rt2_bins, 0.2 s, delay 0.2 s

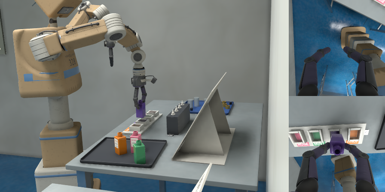R 410 -89 962, -1 0 -100, -47 -88 1, 30, tips 0 -23 146, 0 24 146. L 269 336 1122, 0 0 -100, 0 -100 0, 34, tips 0 26 146, 0 -25 147. Base. Camera 360 -1686 1357, 4 98 -21, 100 -6 -5

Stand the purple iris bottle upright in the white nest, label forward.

0 128 128 128 128 128 128 223 128 128 128 128 128 128 128 128 128 128 128 128 185 128 128 128 128 128 128 128 128 128
